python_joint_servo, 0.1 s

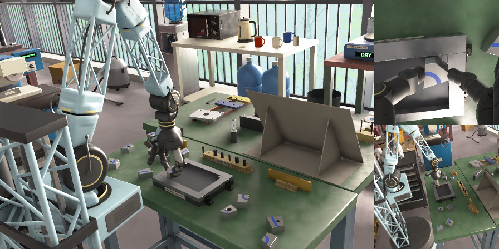R joints 15 16 13 142 -2 22 -73, 455 -6 65, 1 5 -100, 30 95 5, 32, tips 0 -29 175, 30 102 174, 0 26 177, -30 102 174. Torso joints 491. Camera -524 -843 767, 74 56 -38, 57 -82 -9
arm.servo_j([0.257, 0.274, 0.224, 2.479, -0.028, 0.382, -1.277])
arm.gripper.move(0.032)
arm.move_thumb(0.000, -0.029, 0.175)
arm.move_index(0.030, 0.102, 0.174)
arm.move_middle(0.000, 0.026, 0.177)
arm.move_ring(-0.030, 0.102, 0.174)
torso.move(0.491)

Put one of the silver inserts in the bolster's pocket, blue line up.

arm.servo_j([0.244, 0.291, 0.218, 2.487, -0.036, 0.354, -1.262])
arm.gripper.move(0.017)
arm.move_thumb(0.000, -0.006, 0.167)
arm.move_index(0.030, 0.109, 0.169)
arm.move_middle(0.000, -0.007, 0.163)
arm.move_ring(-0.030, 0.109, 0.169)
